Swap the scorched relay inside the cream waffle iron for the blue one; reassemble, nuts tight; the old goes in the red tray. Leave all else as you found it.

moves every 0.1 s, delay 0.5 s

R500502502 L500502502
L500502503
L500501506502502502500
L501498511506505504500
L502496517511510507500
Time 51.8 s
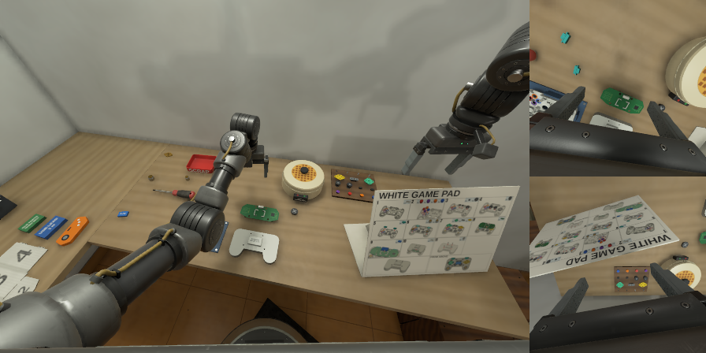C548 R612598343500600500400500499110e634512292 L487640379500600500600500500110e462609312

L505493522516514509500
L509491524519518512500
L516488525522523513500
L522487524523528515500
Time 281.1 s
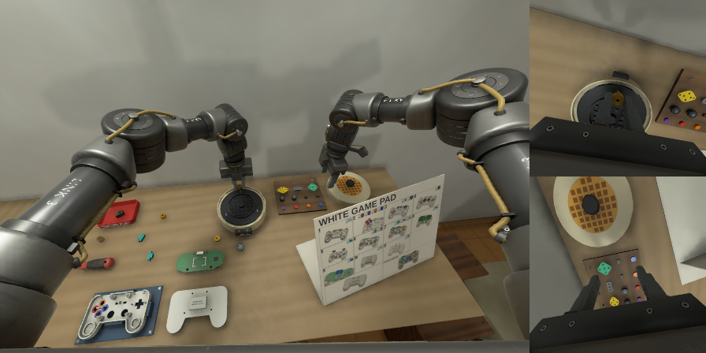C550 R558645370500600500512500401064e584545320 L474654370500600500599500511019e432563322

L504509481
L504510480
L503509480
hold
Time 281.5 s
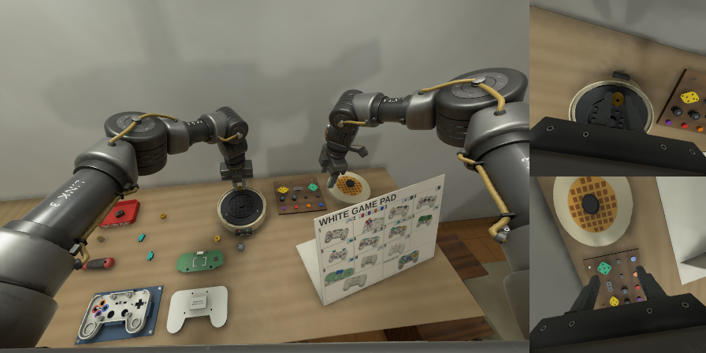C550 R558645370500600500512500401064e584545320 L475656369500600500599500511019e432564322

hold
hold
L502506481497528500500
L501507482497551500500
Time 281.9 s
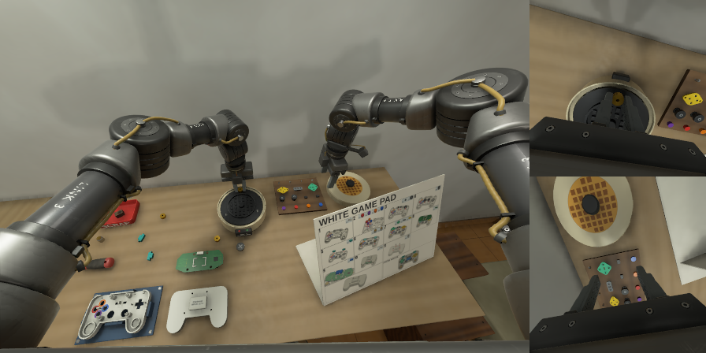C550 R558645370500600500512500401064e584545320 L475659369500600499599500511019e433566321

L500507483498563500500e539493497
L499507484498564500500e539492497
L498506485497565500500e539497495
L498506485497564500500e538505496
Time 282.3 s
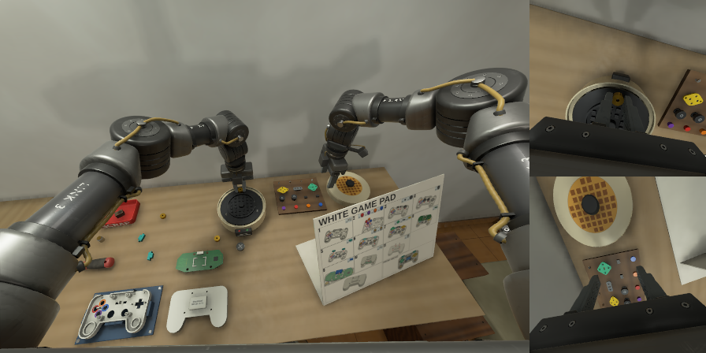C550 R558645370500600500512500401064e584545320 L475659370500600500599500511019e433566322

L498506485497564500500e537511495
L498506485497564500500e537513495
L498506484497564500500e536513495
L498506485497564500500e537511494
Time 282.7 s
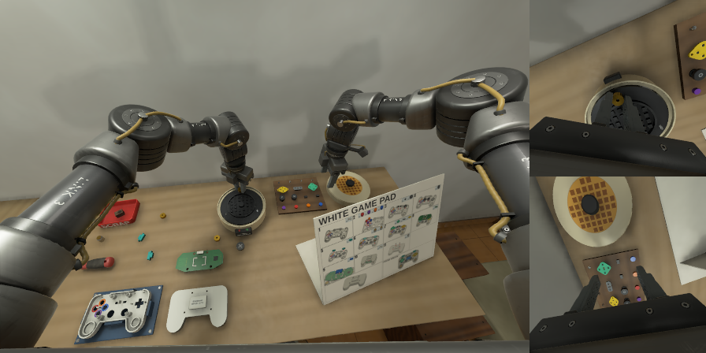C550 R558645370500600500512500401064e584545321 L475658370500600500582500443019e434560323

L498506484497564500500e536512495
L498506484497563500500e536511494
L498506484497563500500e536514495
L498506484497564500500e536514495
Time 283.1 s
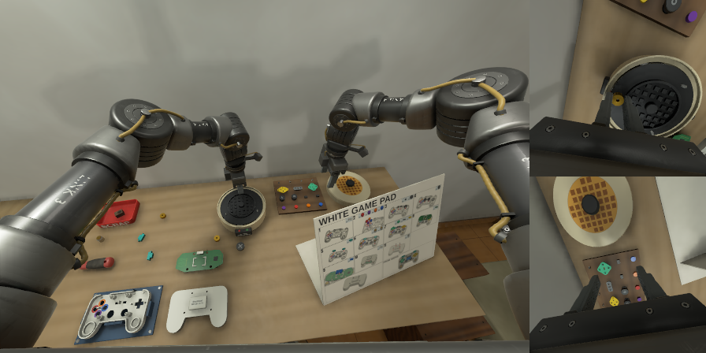C550 R558645370500600500512500401064e584545320 L475658370500600499512499401019e435559322

L498506484497564499500e534513495
L498506484497564499500e535512496
L498506484497563500500e536513495
L498506484497564500500e536512494
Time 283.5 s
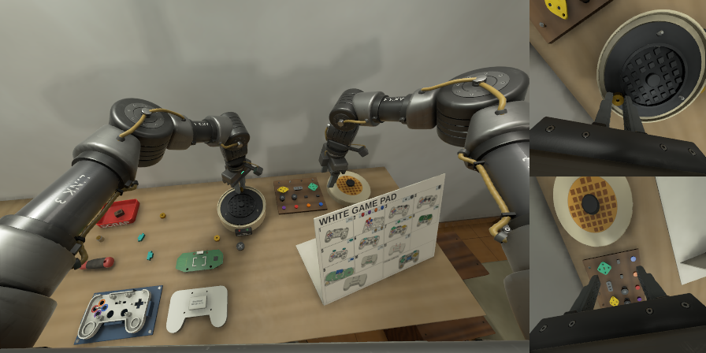C550 R558645370500600500512500401064e584545320 L475658369500600499434499425019e435558322

L498506484497564499500e535513496
L498506484497564499500e535510496
L498506484497563499500e533511495
L498506484497563500500e535511494
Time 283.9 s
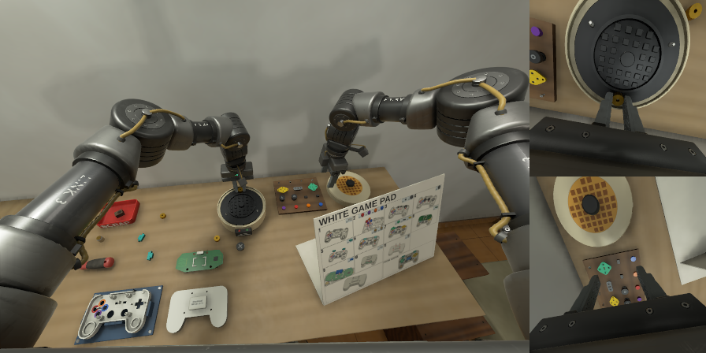C550 R558645370500600500512500401064e584545320 L475659369499600499400499500019e435559322

L498506485497563500500e536514495
L497506485497564500500e536511496
L497505487498563500500
L496505488498559500510
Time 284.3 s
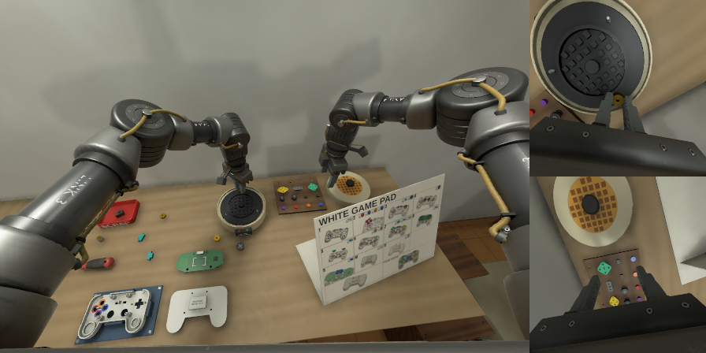C550 R558645370500600500512500401064e584545320 L475659370500600500434500575019e435559322

L496505488498538500509
hold
L497504489498503501500
hold
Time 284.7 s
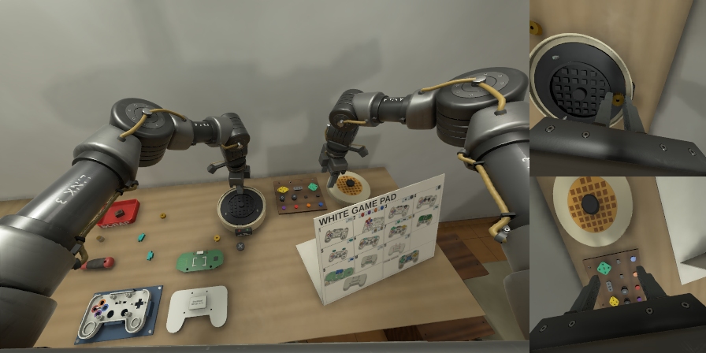C550 R558645370500600500512500401064e584545320 L475659370500600500511500599019e436558322

hold
hold
hold
hold
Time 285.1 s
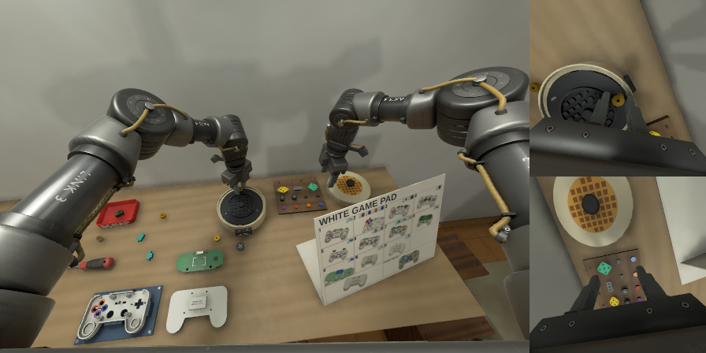C550 R558645370500600500512500401064e584545320 L475659369500600500561500579028e437554322

hold
hold
L496504488
hold
L496504488
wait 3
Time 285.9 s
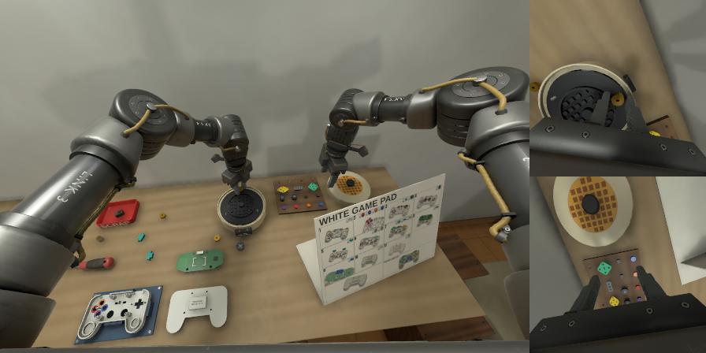C550 R558645370500600500512500401064e584545320 L475659369500600500561500579028e437554322

L497505488499478501500
L497505486498455501500
L497506484498443501500
L498505484498442502500
L500506483497442502500
L502505482497442501500
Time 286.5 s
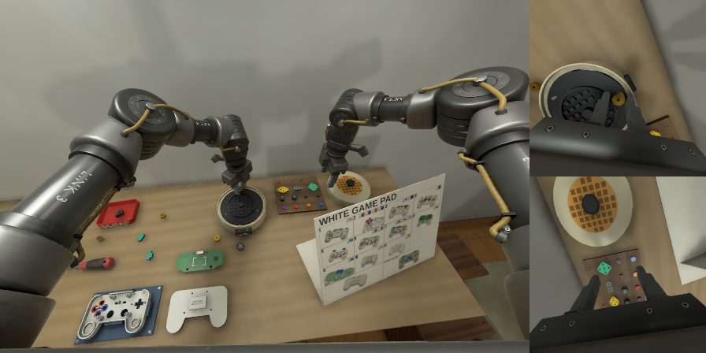C550 R558645370500600500512500401064e584545320 L475659369500600500561501579028e437554322

L503505480498443501500
L504504479498444501500
L504504480497444501500
L504504480497444501500e541511494
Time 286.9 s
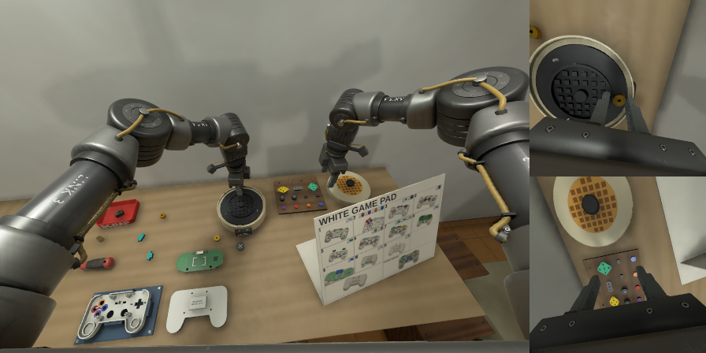C550 R558645370500600500512500401064e584545320 L475659369500600500494500600028e434559322

L505505480498444501500e541506496
L506503480498444501500e541504497
L506503480498444501500e541505497
L506503480498444501500e540504496
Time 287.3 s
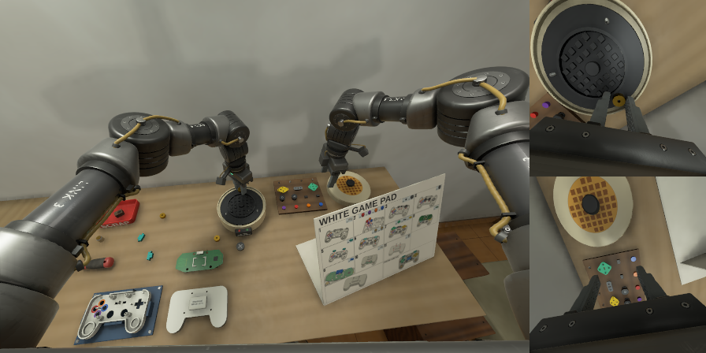C550 R558645370500600500512500401064e584545320 L475659369500600500422500562028e433565322

L506504480498445501500e540504496
L505504480498445501500e540505496
L505504480497444501500e541504495
L505504480497443501500e541504495
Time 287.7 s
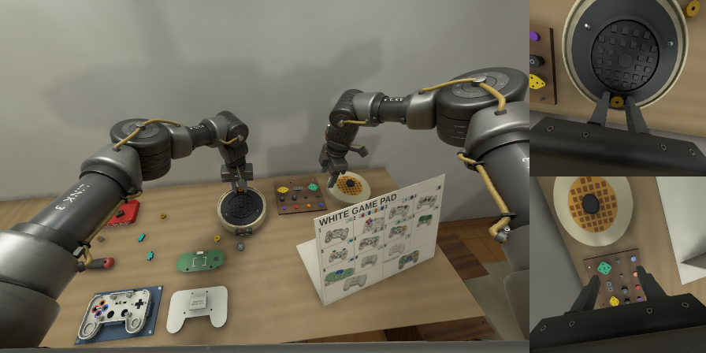C550 R558645370500600500512500401064e584545320 L475659369500600499402500483028e433568321

L505503480498444501500e540505496
L505503480498444501500e538506494
L505504479498445500500e538506496
L506505479498445500500e538505497
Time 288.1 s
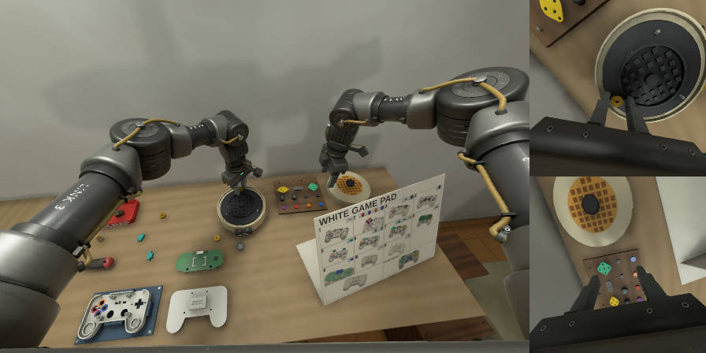C550 R558645370500600500512500401064e584545320 L475659369500600499447499415028e433567321

L506504480498444501500e541504496
L506504480497445501500e542504495
L505502481498444501500e540504496
L506503480498448500472e538505497
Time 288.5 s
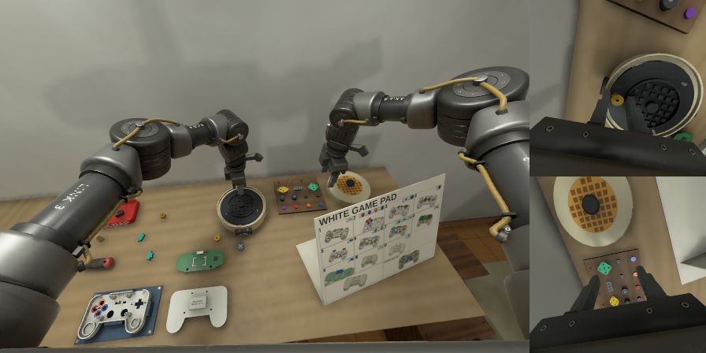C550 R558645370500600500512500401064e584545320 L475659369500600499529499404028e433568321

L506504480498468500500
hold
hold
L506503481498508500500
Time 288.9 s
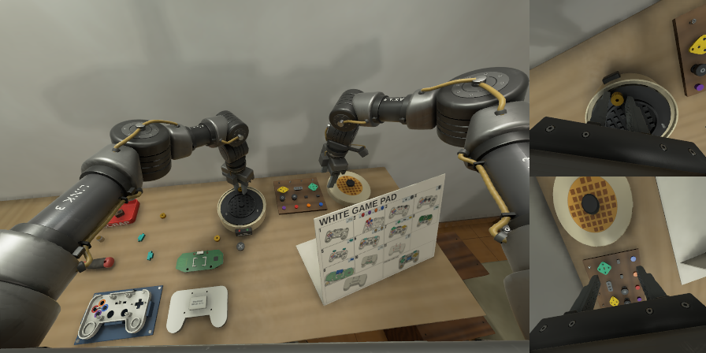C550 R558645370500600500512500401064e584545320 L475659369500600499590500457028e433568321

L505504481497527499500
L503504481497549499500
L502504482498563499500
L502504483498565499500e539491498
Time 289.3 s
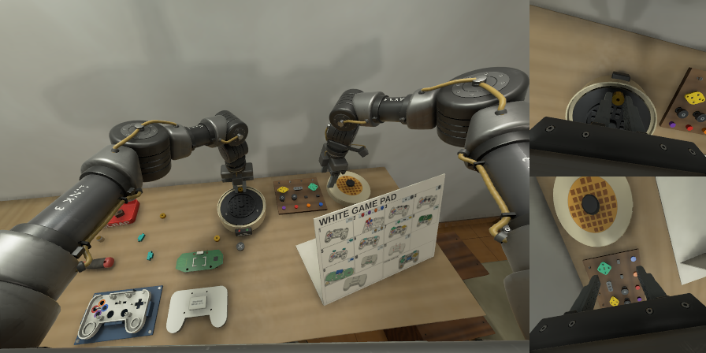C550 R558645370500600500512500401064e584545320 L475659369500600500600500510020e433568321

L501504483497564499500e541491497
L500504484497564500500e543493496
L500504485498563500500e539498496
L500504484497564500500e539504495
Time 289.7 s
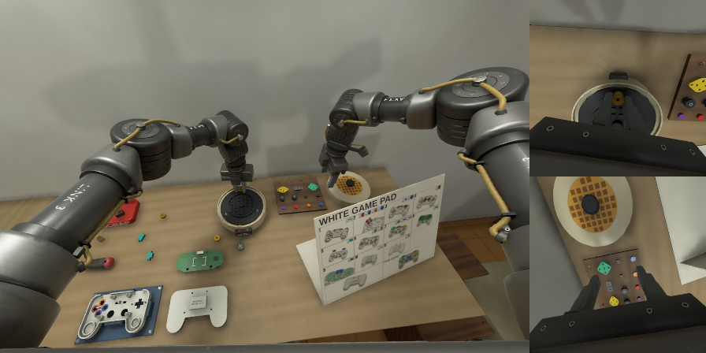C550 R558645370500600500512500401064e584545320 L475659369500600499598500482020e433567322

L499504484497564500500e537509495
L499504484497563499500e535511495
L499504483497563499500e534513496
L498504483497563500500e535514495
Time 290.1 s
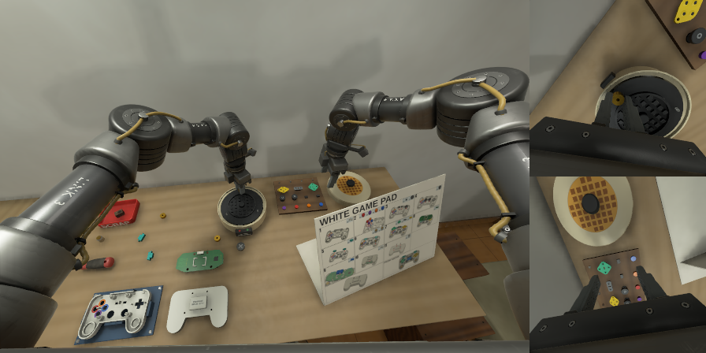C550 R558645370500600500512500401064e584545320 L475659369500600499552500414020e435560322

L498504483497563500500e535511494
L498504482497564500500e535511495
L498504482497564500500e535512495
L498505482497563500500e534513495
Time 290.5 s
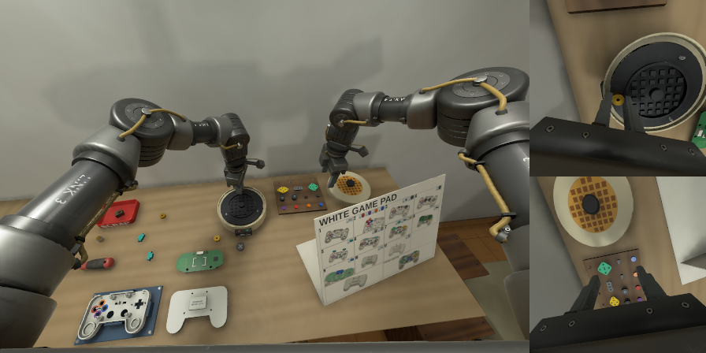C550 R558645370500600500512500401064e584545320 L475659369500600500470499405020e435558322

L498505482497563500500e535511496
L498504482497563500500e534512496
L497504482496563500500e535513495
L497504483496564500500e536512494
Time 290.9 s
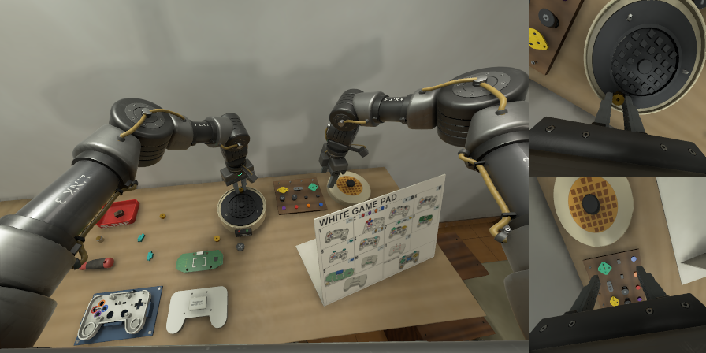C550 R558645370500600500512500401064e584545319 L475659369499600500409500459020e435558322

L497504483497563500500e535511496
L497504483497564500500e535511496
L497504483497563500500e534513497
L497504485497563500500e536510496
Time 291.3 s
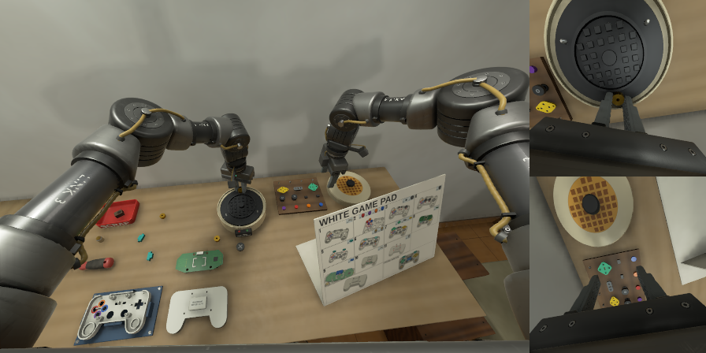C550 R558645370500600500512500401064e584545319 L475659369499600500408499540020e435558322

L497504486497562500500
L496503488498559500510
L496503488498539501508
hold
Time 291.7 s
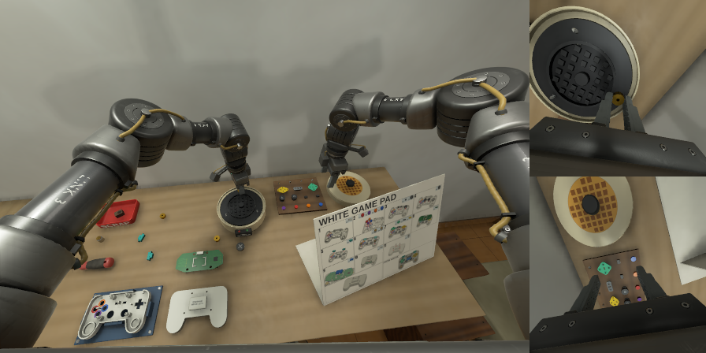C550 R558645370500600500512500401064e584545320 L475659369500600500470500595020e435558322

hold
L496505489
hold
hold
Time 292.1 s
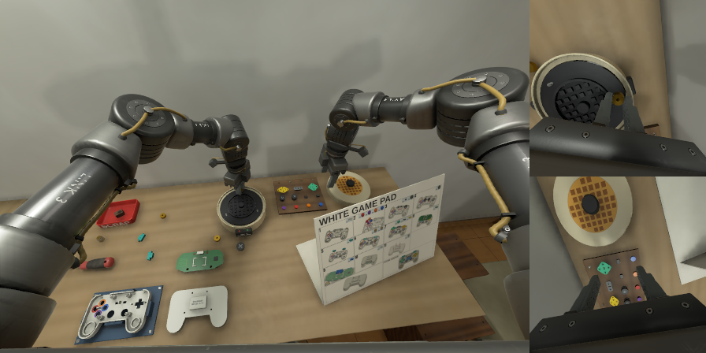C550 R558645370500600500512500401064e584545320 L475659369500600500549500587020e436556322

hold
hold
hold
hold
hold
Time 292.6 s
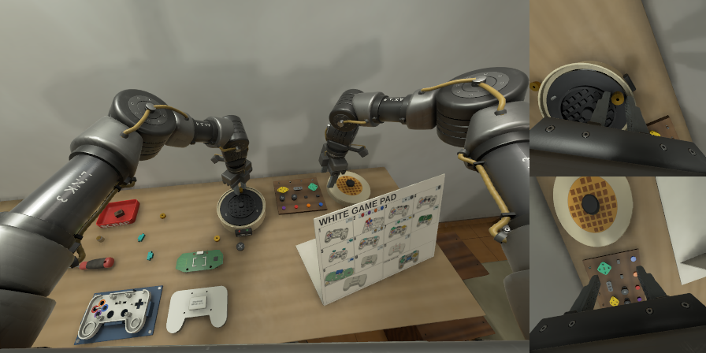C550 R558645370500600500512500401064e584545320 L475659369499600500560501580028e437554322

hold
L496504490
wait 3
L497504487498478501500
L498504486498455501500
L498505484498443501500
L498506483498443501500
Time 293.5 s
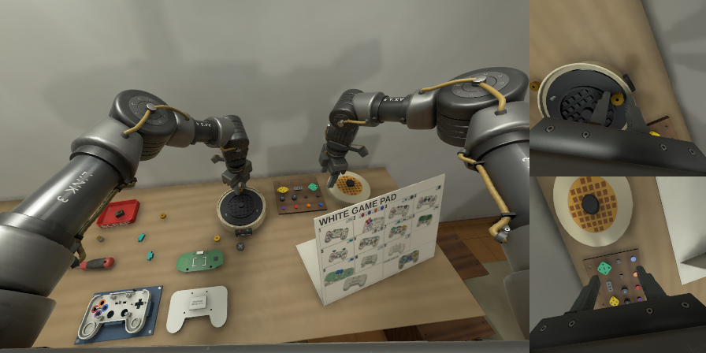C550 R558645370500600500512500401064e584545320 L475659369499600500560501580028e437555322

L500506482498443501500
L502506481497443502500
L503505481497443502500
L505504479497444501500
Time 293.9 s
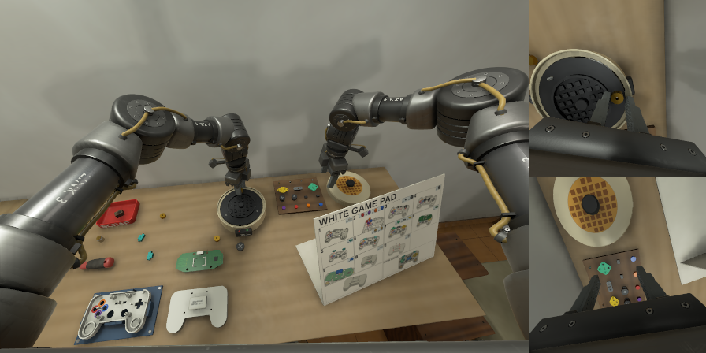C550 R558645370500600500512500401064e584545320 L475659369500600500524500597028e436557322

L504504479498444501500
L504505479498444501500e538511495
L504505479498444501500e539506496
L506503480498446501500e542503496
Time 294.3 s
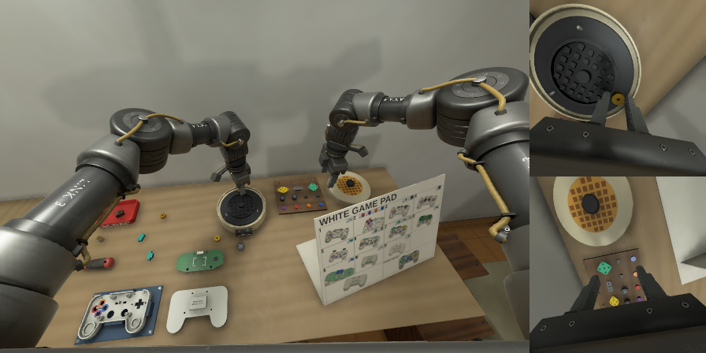C550 R558645370500600500512500401064e584545320 L475659369499600499445500583028e434563322

L506503480498445501500e541504496
L507503480498445501500e541504495
L506503479498444501500e539505496
L505504480497444501500e541505494
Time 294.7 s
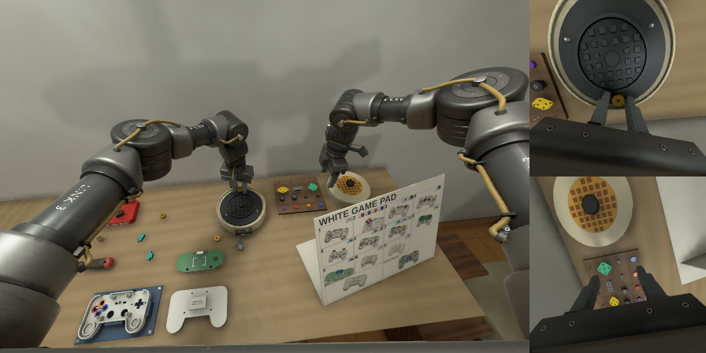C550 R558645370500600500512500401064e584545320 L475659369499600499401500513028e433568321

L505504480497445500500e539504495
L505504480498444501500e540504495
L505504479498445501500e539506496
L505504479498445501500e539506496
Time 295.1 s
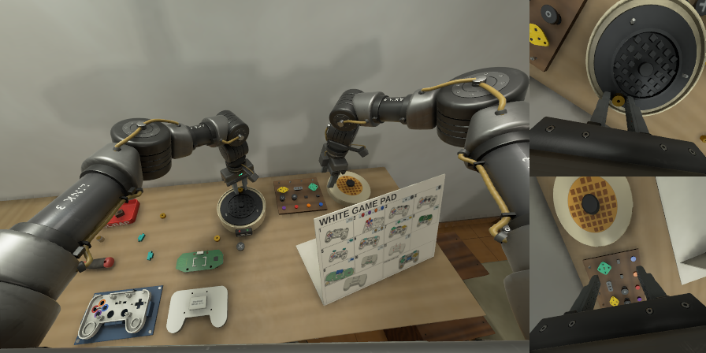C550 R558645370500600500512500401064e584545320 L475659369499600499423499436028e434567321

L506503479498445501500e540505496
L506503480497444501500e541504495
L506504480497444500500e541505496
L505504480498444500500e538505496
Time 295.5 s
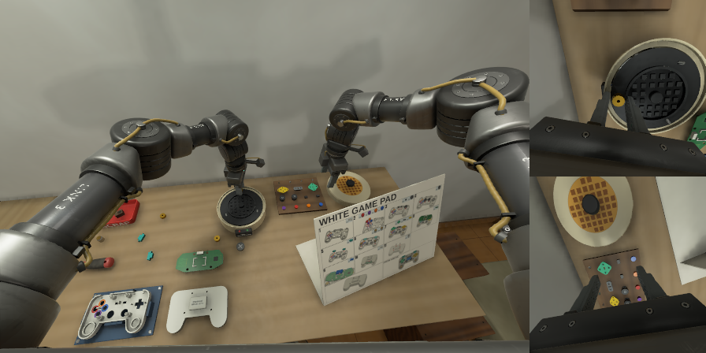C550 R558645370500600500512500401064e584545320 L475659369500600499497499400028e433567321

L505504479498445501500e539505495
L506504479498448501472e540507495
L506503481498468500500e541507497
hold
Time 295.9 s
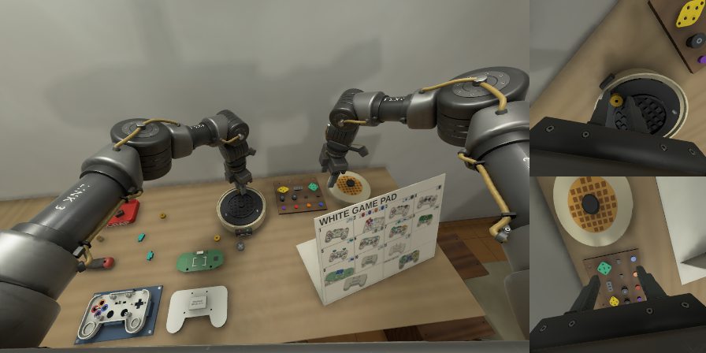C550 R558644370500600500512500401064e584544320 L475658369500600499572500430028e434567321

hold
L508504479498509499500
L507504480497528499500
L506505480497549499500
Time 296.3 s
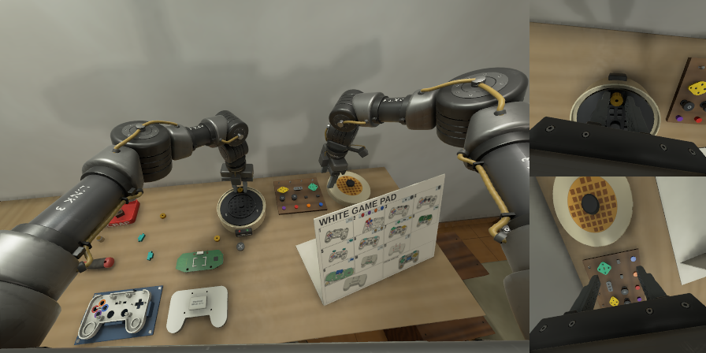C550 R558645370500600500512500401064e584545320 L475659369500600500600500503027e433568321

L504505480497562499500
L503505481498566499500e538492498
L501505482497566499500e540491497
L500505483497565499500e541492498
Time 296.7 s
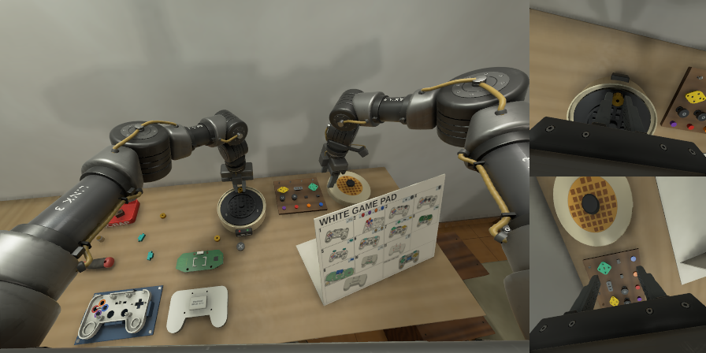C550 R558645370500600500512500401064e584545320 L475659369500600500600500505019e433569321

L499505484497563500500e542497496
L499505485498563500500e539504497
L499505485498563500500e537510497
L499505485497563499500e535512495
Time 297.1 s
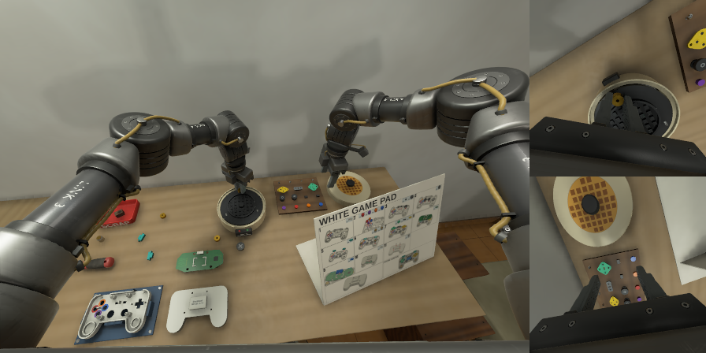C550 R558645370500600500512500401064e584545320 L475659369500600500575500434019e434565322

L499505485497563499500e536512496
L499505485497563499500e536511495
L499505485498563500500e535510495
L499505485498563500500e535513496
